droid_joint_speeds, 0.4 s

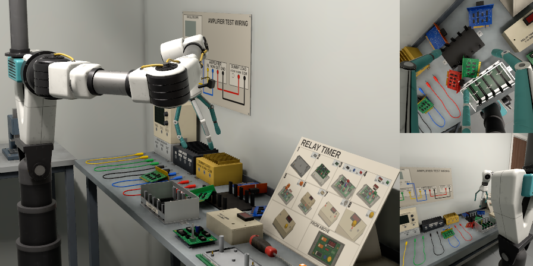R joints 90 62 -77 120 -102 92 37, 489 -225 230, 33 -3 -94, -89 -33 -30, 121, tips 0 -66 205, 58 34 205, -58 34 205. Torso joints 423. Base. Camera -434 -2036 676, 44 87 -21, 89 -45 0

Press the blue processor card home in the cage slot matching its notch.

[0.00, 0.00, 0.00, 0.00, 0.00, 0.00, 0.00, 0.67, 0.000, 0.049, -0.005, -0.039, -0.022, -0.002, 0.088, -0.051, -0.003, 0.000, 0.000, 0.000, 0.000]
